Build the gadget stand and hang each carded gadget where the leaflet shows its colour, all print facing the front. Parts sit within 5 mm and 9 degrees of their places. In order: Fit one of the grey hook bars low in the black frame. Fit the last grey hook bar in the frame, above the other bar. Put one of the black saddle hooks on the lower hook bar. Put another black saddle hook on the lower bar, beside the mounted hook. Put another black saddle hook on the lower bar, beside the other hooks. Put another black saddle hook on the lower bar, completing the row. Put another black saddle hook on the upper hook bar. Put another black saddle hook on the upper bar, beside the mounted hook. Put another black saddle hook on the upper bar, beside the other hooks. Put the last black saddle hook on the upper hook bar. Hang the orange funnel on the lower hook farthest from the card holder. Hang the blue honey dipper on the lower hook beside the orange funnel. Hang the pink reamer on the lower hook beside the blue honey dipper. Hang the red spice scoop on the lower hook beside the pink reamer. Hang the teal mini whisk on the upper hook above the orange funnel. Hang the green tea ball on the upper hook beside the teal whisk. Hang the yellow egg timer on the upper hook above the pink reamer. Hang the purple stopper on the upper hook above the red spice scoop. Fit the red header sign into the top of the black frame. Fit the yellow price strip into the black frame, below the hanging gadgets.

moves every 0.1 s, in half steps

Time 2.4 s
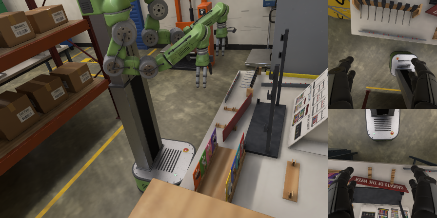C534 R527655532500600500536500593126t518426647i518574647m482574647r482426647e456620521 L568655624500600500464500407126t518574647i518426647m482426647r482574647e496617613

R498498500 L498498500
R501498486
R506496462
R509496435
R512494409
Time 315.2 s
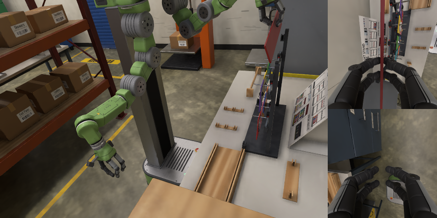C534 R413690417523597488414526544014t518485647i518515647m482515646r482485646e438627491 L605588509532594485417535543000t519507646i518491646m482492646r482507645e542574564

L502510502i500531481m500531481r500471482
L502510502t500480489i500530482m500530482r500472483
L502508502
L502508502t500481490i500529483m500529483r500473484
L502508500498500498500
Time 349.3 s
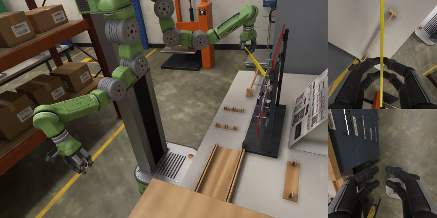C534 R388666405523597488414526544014t518485647i518515647m482515646r482485646e417619474 L604655602504598517400505495000t519506646i518491646m482491646r482506646e530621592

L524492460510548503500
L524492460508546503500i500542468
L522494460508546501500
L519494458508546501500
L511496455508546501500
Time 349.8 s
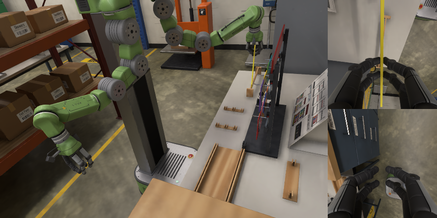C534 R388666405523597488414526544014t518485647i518515647m482515646r482485646e417619474 L611654590511597523408501538000t519506646i518491646m482491646r482506646e534622586

L505498452508546501500
L493502449508546503500
L486504446508546503500
L478508441508546503500
L470510439508546503500
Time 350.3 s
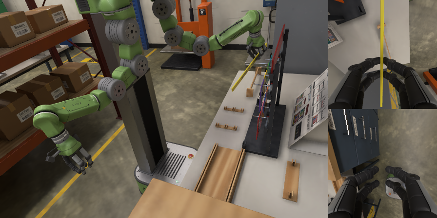C534 R388666405523597488414526544014t518485647i518515647m482515646r482485646e417619474 L609654575519595524433495574000t519506646i518491646m482491646r482506646e530626580

L459512435508546503500
L451512432508546503500
L443516428508546503500
L435520425510546505500
L426522422510546505500
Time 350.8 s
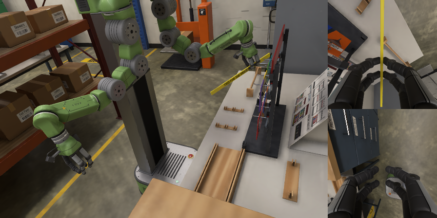C534 R388666405523597488414526544014t518485647i518515647m482515646r482485646e417619474 L595658556527594522471486595000t519506646i518491646m482491646r482506646e517633575

L418524419508546505500
L414526419508546505500
Re500502500 L414526419508546505500e450504497
L420528419508546505500
L428526424508546505500
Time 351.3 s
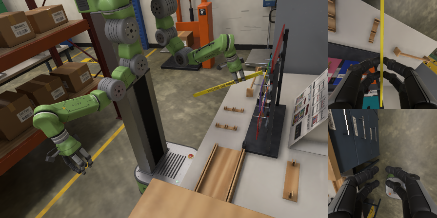C534 R388666405523597488414526544014t518485647i518515647m482515646r482485646e418619474 L573665533533593517514477596000t519506646i518491646m482491646r482506646e503636574

L437528429508546505500
L445526430508546505500
L455524435508546503500
L460524440508546503500
L470524443508548505500
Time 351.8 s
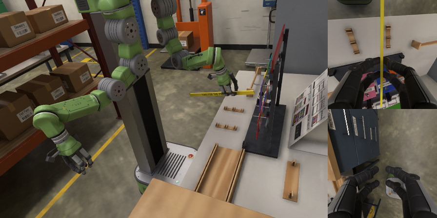C534 R388666405523597488414526544014t518485647i518515647m482515646r482485646e418619474 L559672514536593510554470579000t519506646i518491646m482491646r482506646e498638570

L477524447508548505500
L487524452506546503500
L495524455506546503500
L504524460508546503500
L512522463506548503500
